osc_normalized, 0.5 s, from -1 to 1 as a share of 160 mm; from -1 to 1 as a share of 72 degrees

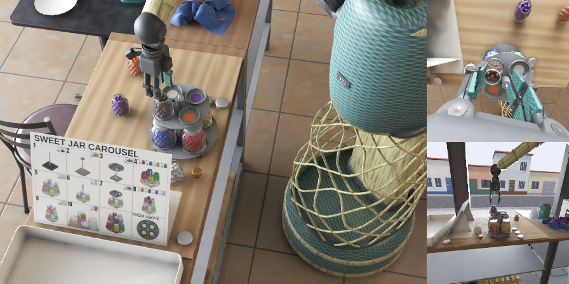R 700 -252 1079, 0 1 -100, -84 -54 -1, 51. Base. Camera 1120 879 2388, -28 -53 -80, -87 50 -3

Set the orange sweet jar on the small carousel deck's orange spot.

[-0.084, -0.618, -0.179, 0.000, -0.003, 0.000, 0.09, 0.000, 0.000, 0.000]
